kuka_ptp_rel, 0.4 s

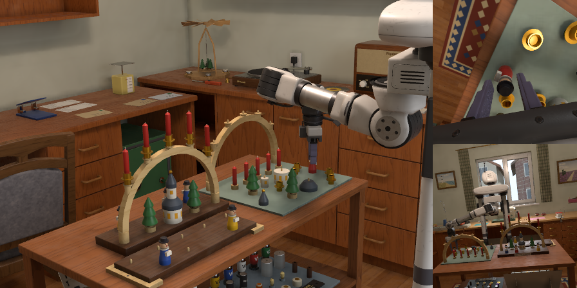R joints 4 101 107 90 78 74 -121, 620 -407 57, 0 0 -100, -49 87 1, 39. Torso joints 635. Base. Camera -143 1484 706, 50 -82 -28, -86 -51 -3

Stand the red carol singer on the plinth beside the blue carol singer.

PTP_REL {A1 0.03, A2 -0.05, A3 0.04, A4 -0.07, A5 0.03, A6 -0.05, A7 0.03}
GRIP(0.0)
